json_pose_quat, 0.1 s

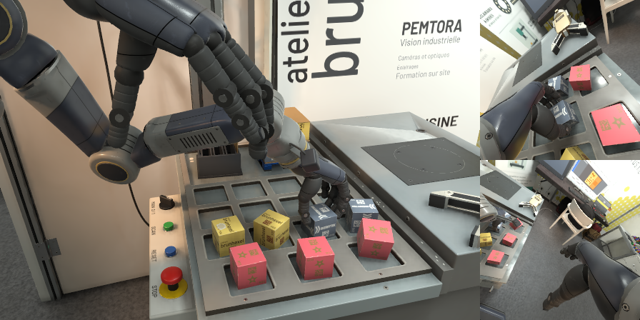R 398 -24 1040, 0 0 -100, 100 0 0, 96, tips 15 -12 123, 21 106 124, 4 106 125, -13 107 122, -28 104 102. L 576 270 756, 0 0 -100, -92 -40 0, 46, tips 15 -17 125, 21 -77 126, 4 -78 125, -12 -78 122, -27 -79 109. Base. Camera 458 -308 1157, -5 89 -44, 100 4 -2
{"right": {"position": [0.398, -0.024, 1.040], "rotation": [0.000, 0.707, 0.707, -0.002], "gripper": 0.096, "thumb": [0.015, -0.012, 0.123], "index": [0.021, 0.106, 0.124], "middle": [0.004, 0.106, 0.125], "ring": [-0.013, 0.107, 0.122], "little": [-0.028, 0.104, 0.102]}, "left": {"position": [0.576, 0.270, 0.756], "rotation": [0.001, -0.836, 0.549, -0.002], "gripper": 0.046, "thumb": [0.015, -0.017, 0.125], "index": [0.021, -0.077, 0.126], "middle": [0.004, -0.078, 0.125], "ring": [-0.012, -0.078, 0.122], "little": [-0.027, -0.079, 0.109]}, "base": [0.000, 0.000, 0.000]}

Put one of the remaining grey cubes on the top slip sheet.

{"left": {"position": [0.576, 0.270, 0.760], "gripper": 0.031, "thumb": [0.015, -0.023, 0.124], "index": [0.021, -0.072, 0.125], "middle": [0.004, -0.075, 0.125], "ring": [-0.012, -0.071, 0.122], "little": [-0.027, -0.073, 0.109]}}
